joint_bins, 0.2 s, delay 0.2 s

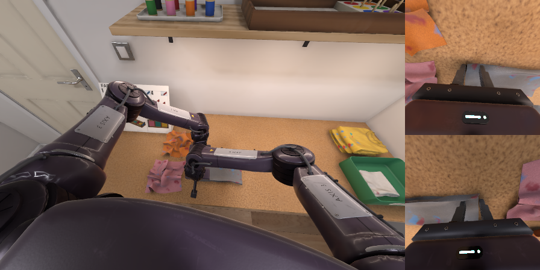R joints 63 -6 -108 78 -68 -37 161, 358 99 15, 23 0 -97, -21 98 -5, 32. L joints 82 19 -126 77 -52 13 -17, 439 113 15, -21 -9 -97, 21 -98 4, 32. Torso joints 807. Base. Camera 125 20 729, 57 15 -81, 26 -97 0

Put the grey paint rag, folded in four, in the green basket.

128 128 128 128 127 128 128 62 128 128 128 129 128 127 128 62 128 128 128 128
